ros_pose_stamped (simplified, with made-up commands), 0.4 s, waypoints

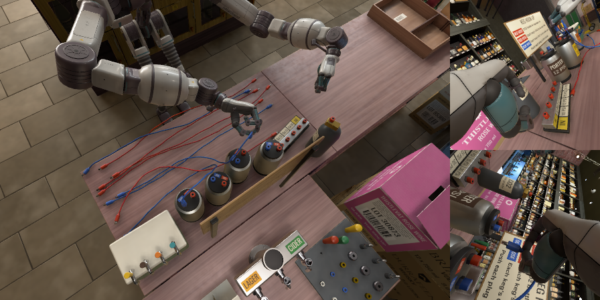R 936 -28 306, 95 -23 -20, 25 96 9, 0, tips 25 48 134, 28 65 135, 9 56 79. L 887 428 194, 31 -35 -88, -57 67 -47, 10, tips 24 -36 133, 26 -80 135, 8 -54 93. Base. Camera 1223 -412 1184, -31 27 -91, 58 81 4
right_pose: {position: {x: 0.9356, y: -0.0275, z: 0.3057}, orientation: {x: 0.125, y: 0.765, z: -0.047, w: 0.631}}
right_gripper: {position: 0.0000}
right_thumb: {thumb_x: 0.0248, thumb_y: 0.0483, thumb_z: 0.1338}
right_index: {index_x: 0.0285, index_y: 0.0653, index_z: 0.1354}
right_middle: {middle_x: 0.0089, middle_y: 0.0561, middle_z: 0.0786}
left_pose: {position: {x: 0.8872, y: 0.4278, z: 0.1940}, orientation: {x: -0.335, y: 0.911, z: -0.225, w: 0.085}}
left_gripper: {position: 0.0105}
left_thumb: {thumb_x: 0.0245, thumb_y: -0.0363, thumb_z: 0.1332}
left_index: {index_x: 0.0263, index_y: -0.0800, index_z: 0.1352}
left_middle: {middle_x: 0.0083, middle_y: -0.0544, middle_z: 0.0928}
base: {forward: 0.0000, left: 0.0000, turn_left: 0.000}

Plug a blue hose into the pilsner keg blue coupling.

right_pose: {position: {x: 0.9448, y: -0.0462, z: 0.3196}, orientation: {x: 0.083, y: 0.748, z: -0.050, w: 0.656}}
right_thumb: {thumb_x: 0.0254, thumb_y: 0.0581, thumb_z: 0.1288}
right_index: {index_x: 0.0300, index_y: 0.0571, index_z: 0.1308}
right_middle: {middle_x: 0.0089, middle_y: 0.0562, middle_z: 0.0787}
left_pose: {position: {x: 0.8872, y: 0.4281, z: 0.1948}, orientation: {x: -0.335, y: 0.911, z: -0.225, w: 0.085}}
left_gripper: {position: 0.0104}
left_thumb: {thumb_x: 0.0242, thumb_y: -0.0366, thumb_z: 0.1326}
left_index: {index_x: 0.0264, index_y: -0.0802, index_z: 0.1353}
left_middle: {middle_x: 0.0083, middle_y: -0.0543, middle_z: 0.0931}
base: {forward: 0.0001, left: 0.0000, turn_left: 0.000}
